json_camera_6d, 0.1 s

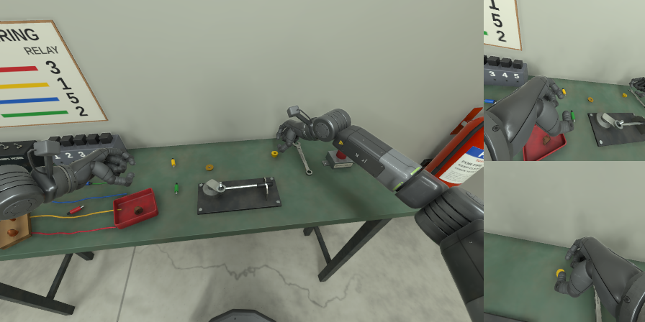R 124 -59 728, -50 59 64, 3 -72 69, 16, tips 17 25 107, 17 69 108, 6 44 74, -10 40 66, -21 39 59. L -273 24 537, 73 28 63, 31 69 -66, 17, tips 17 -25 106, 17 -69 108, 6 -44 74, -10 -40 66, -22 -40 59. Head 2 45. Camera 1405, 0 -69 -72
{"right": {"position": [0.124, -0.059, 0.728], "rotation": [-0.867, -0.362, -0.343, 0.028, -0.723, 0.690], "gripper": 0.016, "thumb": [0.017, 0.025, 0.107], "index": [0.017, 0.069, 0.108], "middle": [0.006, 0.044, 0.074], "ring": [-0.010, 0.040, 0.066], "little": [-0.021, 0.039, 0.059]}, "left": {"position": [-0.273, 0.024, 0.537], "rotation": [0.613, -0.671, -0.417, 0.305, 0.688, -0.658], "gripper": 0.017, "thumb": [0.017, -0.025, 0.106], "index": [0.017, -0.069, 0.108], "middle": [0.006, -0.044, 0.074], "ring": [-0.010, -0.040, 0.066], "little": [-0.022, -0.040, 0.059]}, "head": [0.031, 0.779]}

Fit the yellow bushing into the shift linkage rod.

{"right": {"position": [0.122, -0.046, 0.742], "rotation": [-0.866, -0.365, -0.342, 0.032, -0.722, 0.691], "gripper": 0.016, "thumb": [0.017, 0.025, 0.107], "index": [0.017, 0.069, 0.108], "middle": [0.006, 0.044, 0.074], "ring": [-0.010, 0.040, 0.066], "little": [-0.021, 0.039, 0.060]}, "left": {"position": [-0.273, 0.024, 0.537], "rotation": [0.613, -0.671, -0.418, 0.305, 0.689, -0.658], "gripper": 0.017, "thumb": [0.017, -0.024, 0.106], "index": [0.017, -0.069, 0.108], "middle": [0.006, -0.044, 0.074], "ring": [-0.010, -0.040, 0.066], "little": [-0.021, -0.040, 0.059]}, "head": [0.030, 0.778]}
